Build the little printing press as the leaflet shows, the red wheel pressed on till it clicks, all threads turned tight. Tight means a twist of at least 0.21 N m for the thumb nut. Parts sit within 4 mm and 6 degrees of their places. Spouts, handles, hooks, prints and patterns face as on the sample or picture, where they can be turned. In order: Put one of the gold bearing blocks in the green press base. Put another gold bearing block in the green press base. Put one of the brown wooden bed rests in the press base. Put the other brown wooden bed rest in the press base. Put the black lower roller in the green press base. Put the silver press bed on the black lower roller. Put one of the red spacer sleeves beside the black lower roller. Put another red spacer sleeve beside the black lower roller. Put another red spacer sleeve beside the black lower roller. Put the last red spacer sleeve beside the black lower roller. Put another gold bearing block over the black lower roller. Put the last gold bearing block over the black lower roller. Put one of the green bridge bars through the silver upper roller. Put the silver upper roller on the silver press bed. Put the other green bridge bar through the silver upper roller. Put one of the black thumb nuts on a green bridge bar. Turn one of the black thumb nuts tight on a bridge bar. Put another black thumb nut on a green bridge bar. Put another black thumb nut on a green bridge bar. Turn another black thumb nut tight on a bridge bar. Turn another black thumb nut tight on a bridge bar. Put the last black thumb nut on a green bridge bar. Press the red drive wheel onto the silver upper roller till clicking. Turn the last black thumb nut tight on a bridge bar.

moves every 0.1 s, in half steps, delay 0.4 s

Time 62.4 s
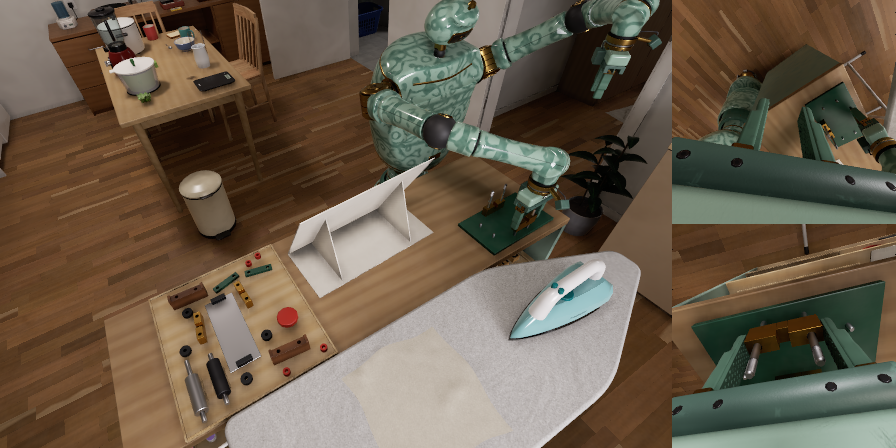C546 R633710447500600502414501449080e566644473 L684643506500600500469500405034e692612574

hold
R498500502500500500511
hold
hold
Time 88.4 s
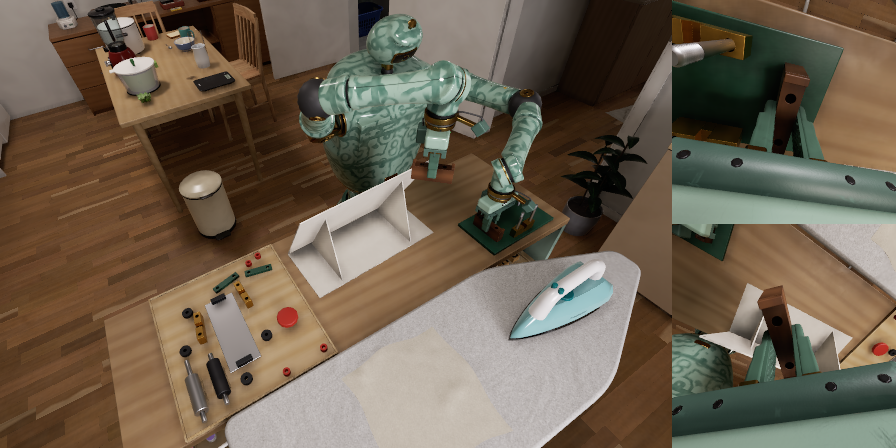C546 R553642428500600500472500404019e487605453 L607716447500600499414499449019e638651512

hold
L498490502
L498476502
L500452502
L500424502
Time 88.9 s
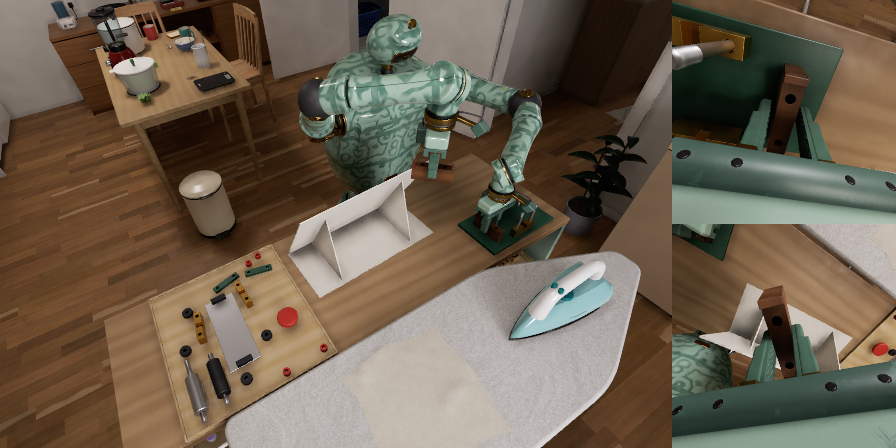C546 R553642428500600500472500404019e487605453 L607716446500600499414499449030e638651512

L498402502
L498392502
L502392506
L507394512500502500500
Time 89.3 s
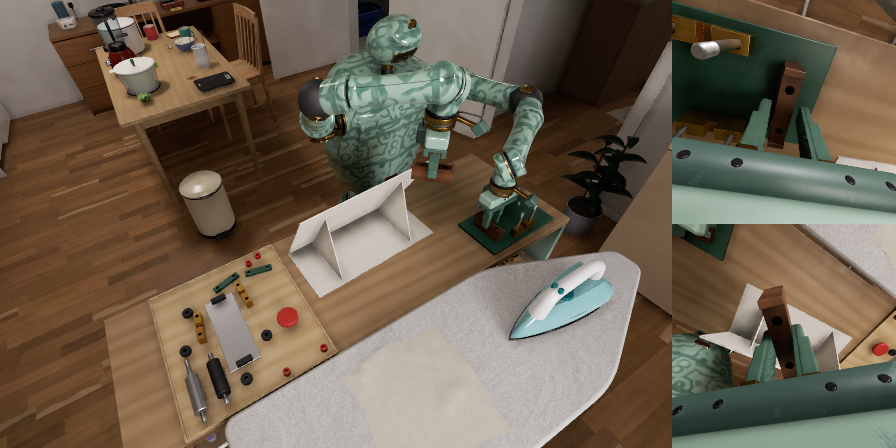C546 R553642428500600500472500404019e487605453 L607709446500600499414499449030e638648512

L513400525500502500511
L520404537
L528408546502502500500
L531408552
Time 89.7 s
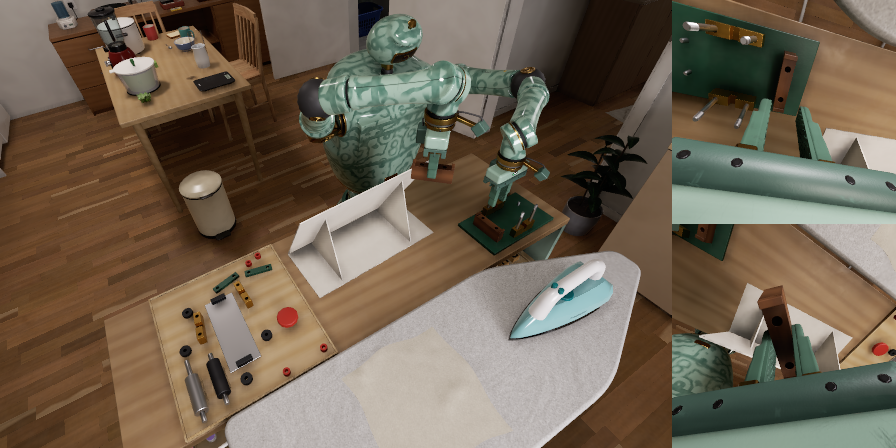C546 R553642428500600500472500404019e487605453 L607687447500600499414499449030e636635514

L529414552
L527422550
L522440539
L517458527500502500500
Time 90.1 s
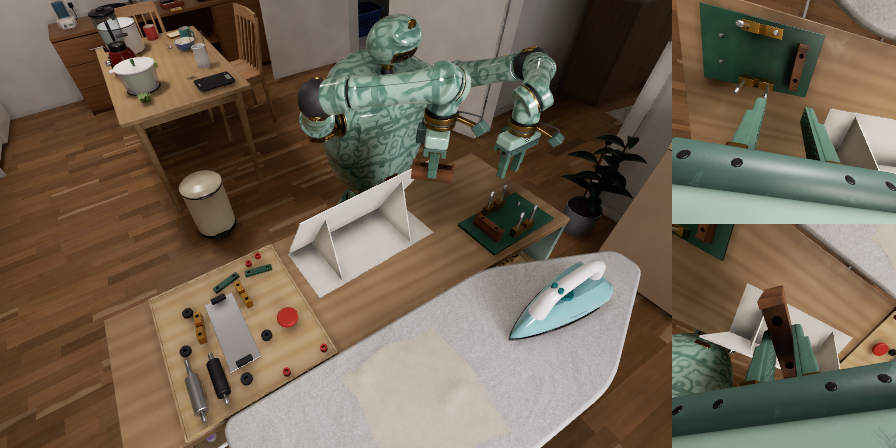C546 R553642428500600500472500404019e487605453 L612666455500600499413499450041e638623521

L509478515
hold
hold
hold
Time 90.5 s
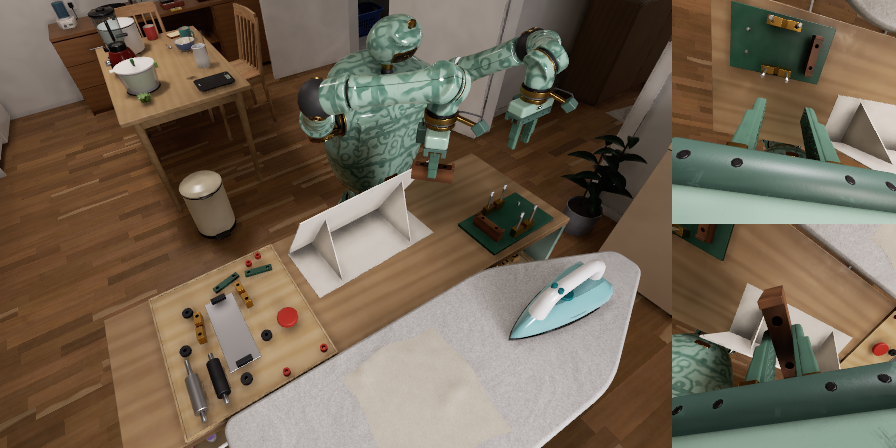C546 R553642428500600500472500404019e487605453 L617651464500600499413499450041e640614531

hold
hold
B499505500
B498513500
B497522500
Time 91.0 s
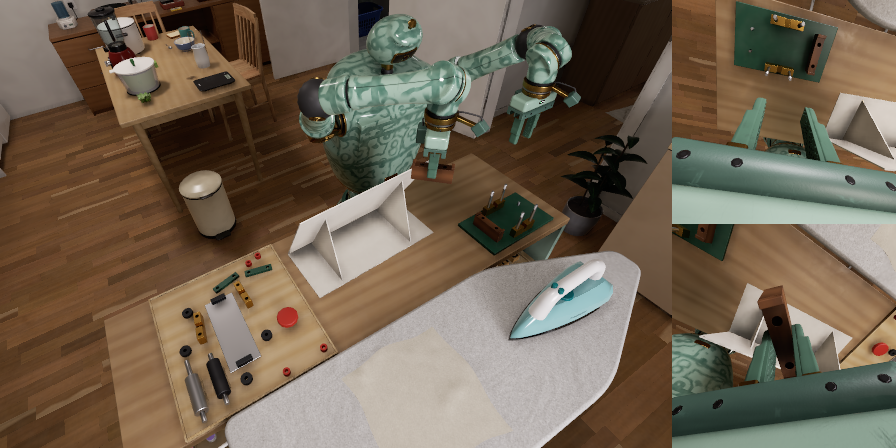C546 R553642428500600500472500404019e487605453 L618650465500600499413499451041e640613533

L504498504500500500500 B496530500
B495538500
B494544500
B493550500
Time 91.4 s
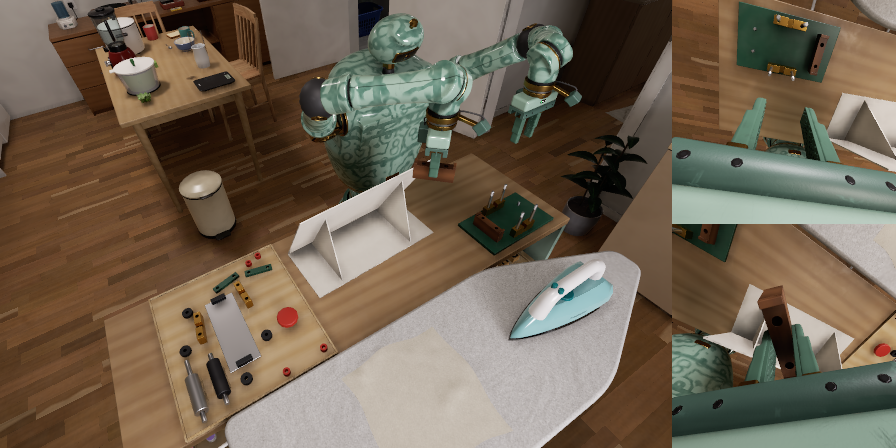C546 R555642430500600501472501404019e488605454 L620650467500600499413500451041e642613534

B492554500
B491557500
B491558500
B492556500
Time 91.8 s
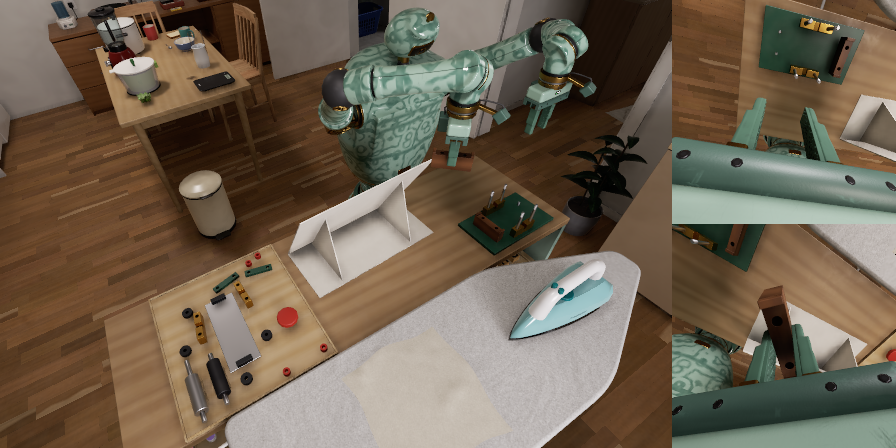C546 R569642441500600500472500404019e501605464 L634650477500600500413500451041e654613543

B493554501
L498500500 B493551501
B493546500
L498498502 B494541500
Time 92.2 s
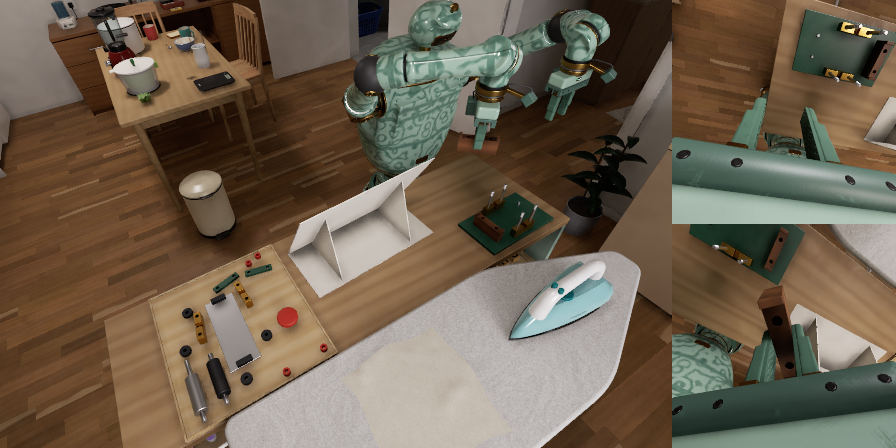C546 R589642456500600500472500404019e520605479 L654649493500600499413500451041e673613558

B495533500
B496525500
B498516500
hold
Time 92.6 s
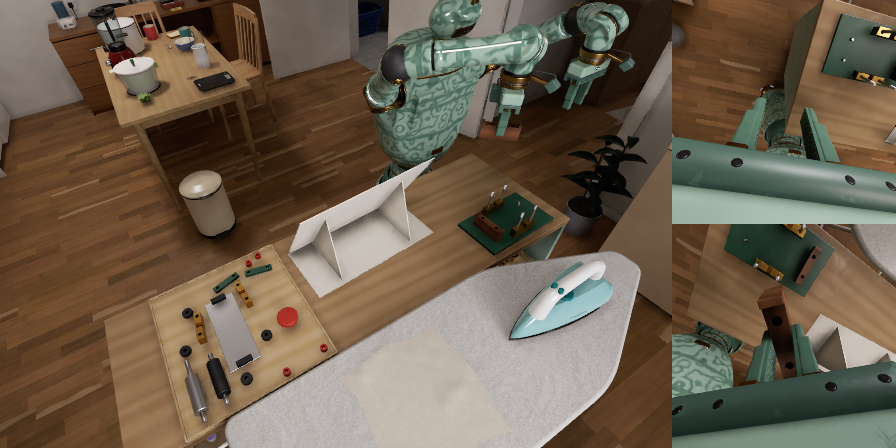C546 R606642469500600500472500404019e538605492 L671650506500600499413500451041e690613572

hold
hold
hold
hold
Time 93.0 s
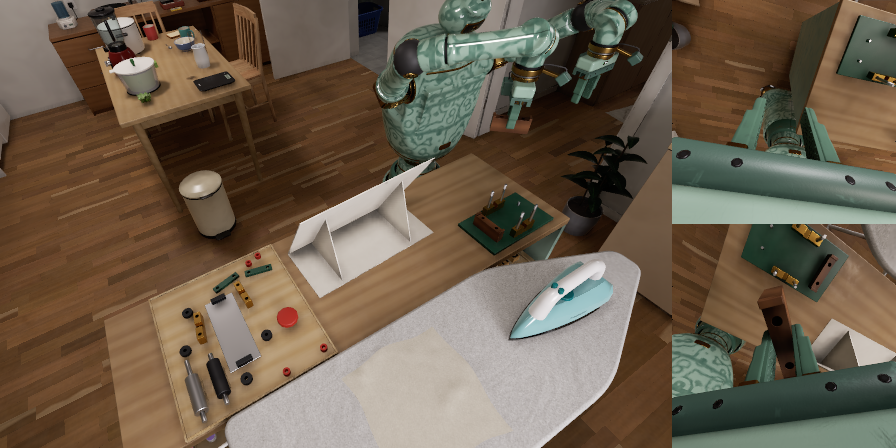C546 R614642475500600500472500404019e547605499 L679650512500600499413499451041e700613579

hold
hold
hold
hold
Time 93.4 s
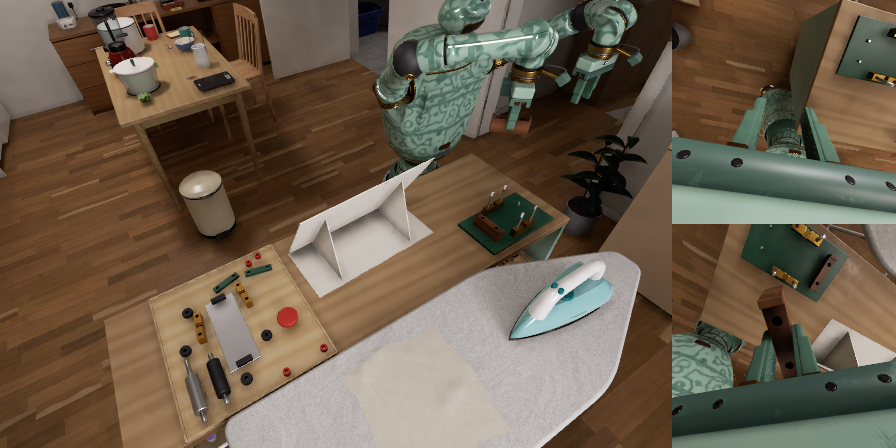C546 R613642475500600500472500404019e547605499 L678650511500600500413500451041e699613579

R510508501500506500500
R522520497500512500500
R542540494500522500500
R556554493500532500500
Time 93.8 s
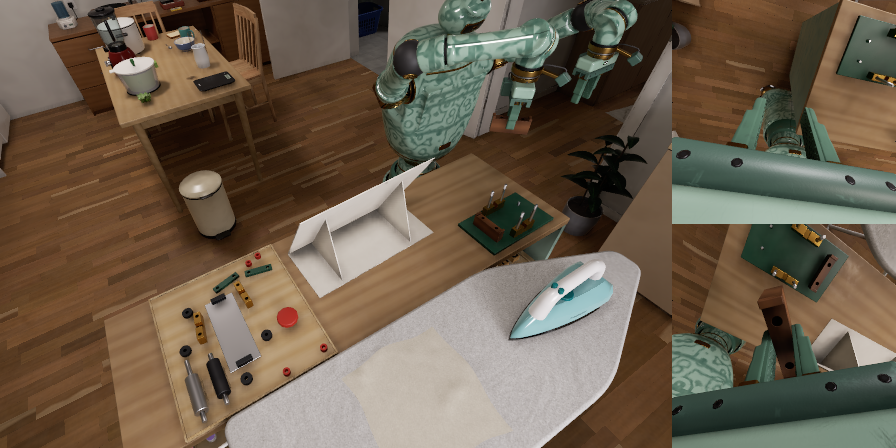C546 R613642475500600500472500404019e547605499 L678650511500600500413500451041e699613579

R566562494500538500500
R569564492498538498500
R567566492498538498500
R563566491498538498500
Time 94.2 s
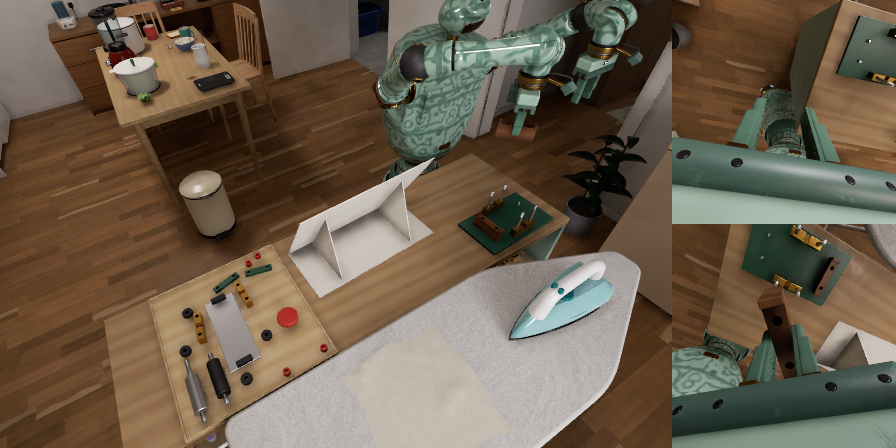C546 R620649474500600501460501408019e551607498 L678650511500600500413500451041e699613579

R561568491500538498500
R552572493500538498500
R536582496498538500500
R518590499498534500500
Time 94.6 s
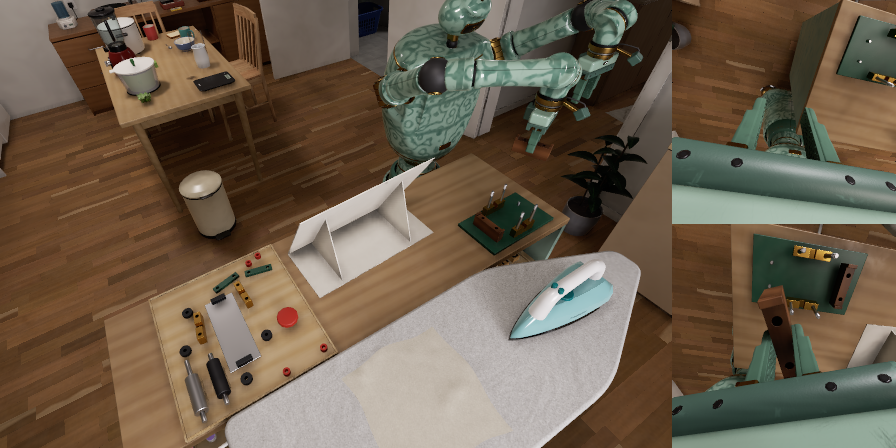C546 R634663472500600501436501423019e564615495 L678650511500600500413500451041e699613579

R506592500500522498500
R500590500
R500586502
R500584504
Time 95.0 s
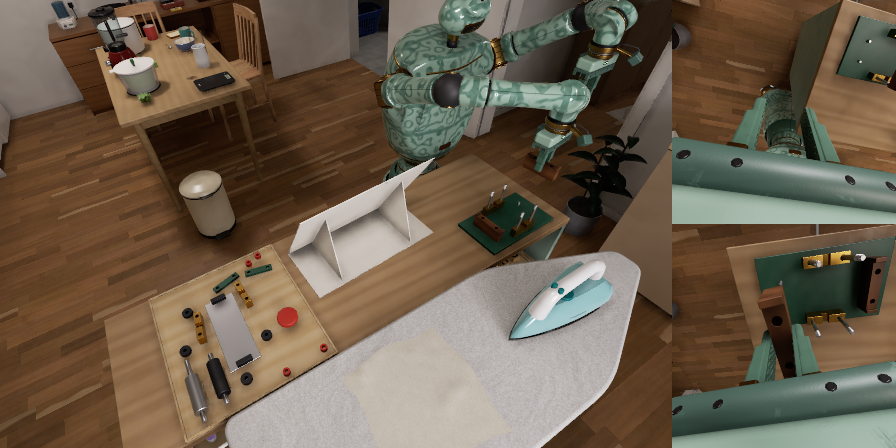C546 R644679470500600501418501443019e574625494 L678650511500600500413500451041e699613579

R498566502
R498542500
R500522502
R500510502
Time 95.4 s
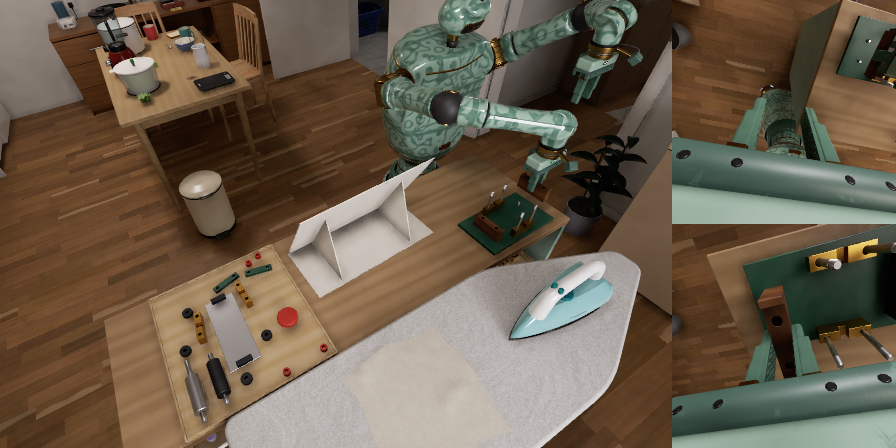C546 R644699470501600501414502449019e574636489 L678650511500600500413500451041e699613579

hold
hold
R498498502
hold
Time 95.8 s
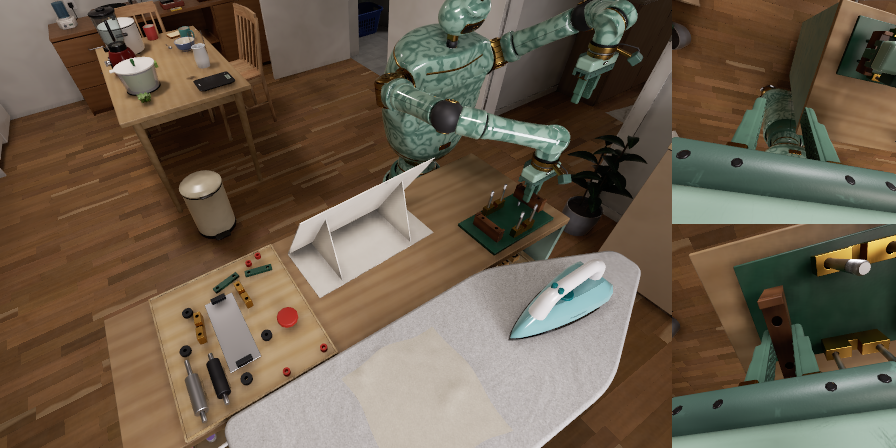C546 R644708470501600501414502449019e574642488 L678650511500600500413500451041e699613579

hold
hold
R500502500
R500504500
R498506500
